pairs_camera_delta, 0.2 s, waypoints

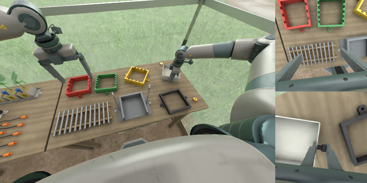R 286 -101 800, 0 56 83, -23 80 -55, 30. L -320 -71 485, 0 57 82, 97 -20 14, 128. Base. Camera 659, 0 -57 -82

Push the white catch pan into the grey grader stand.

R: position x=-58 y=+9 z=-41 rotation rx=-0.1 ry=-2.9 rz=-4.1 grip=-10 | L: position x=+0 y=+0 z=+0 rotation rx=+0.0 ry=+0.1 rz=-0.1 | base forward=+0 left=+0 turn_left=+0.0
